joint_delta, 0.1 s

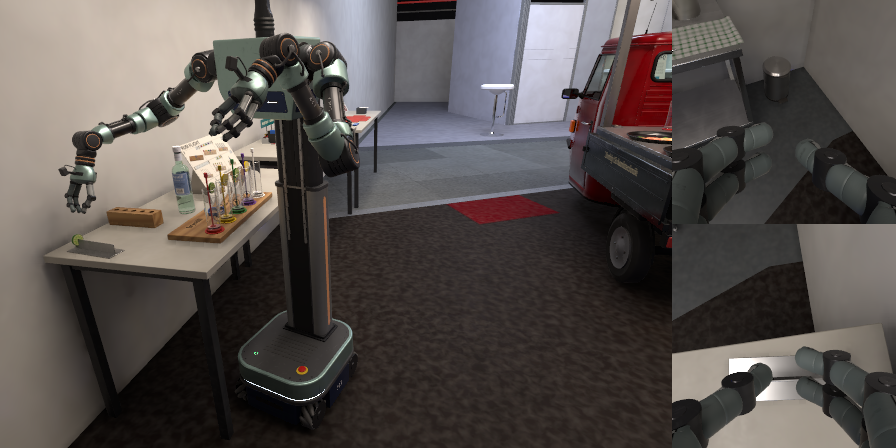R joints -8 59 89 64 -58 79, 481 -526 973, 40 7 -91, 16 -99 -1, 16, tips 0 -17 146, 12 16 147, -12 16 147. L joints 31 23 126 33 -102 98, 583 259 1298, 75 -18 -64, -23 -97 0, 16, tips 0 17 145, 12 -16 147, -12 -16 147. Torso joints 867. Base. Camera 1224 870 1430, -82 -44 -38, -46 89 -2

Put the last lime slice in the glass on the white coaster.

R526476389534525390499t500499500i500500500m500499500 L500499499499500499499t500499500i500500500m500501500 B500500500
